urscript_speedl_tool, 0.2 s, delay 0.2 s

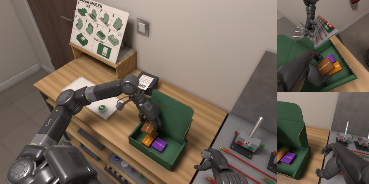R 252 745 325, -39 87 31, 67 4 74, 52, tips 15 13 124, 24 81 125, 6 80 125, -10 40 66, -21 39 60. L 45 751 500, 0 100 1, -84 -1 54, 44, tips 15 -24 124, 24 -85 125, 6 -83 125, -10 -43 56, -22 -42 51. Base. Camera 1686, 0 73 69, 100 0 0

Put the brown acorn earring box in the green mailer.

speedl(in_tool([0.003, -0.002, 0.000, 0.00, 0.00, 0.00]), a=5) # right
rq_move(115) # right
set_thumb([0.000, 0.000, 0.000]) # right
set_index([0.000, 0.000, 0.000]) # right
set_middle([0.000, 0.000, 0.000]) # right
set_ring([0.000, 0.000, 0.000]) # right
set_little([0.000, 0.000, 0.000]) # right
speedl(in_tool([-0.002, 0.000, 0.115, 0.01, 0.00, 0.03]), a=5) # left
rq_move(176) # left
set_thumb([0.000, 0.000, 0.000]) # left
set_index([0.000, 0.000, 0.000]) # left
set_middle([0.000, 0.000, 0.000]) # left
set_ring([0.000, 0.000, 0.000]) # left
set_little([0.000, 0.000, 0.000]) # left
set_base([0.000, 0.000, 0.00])
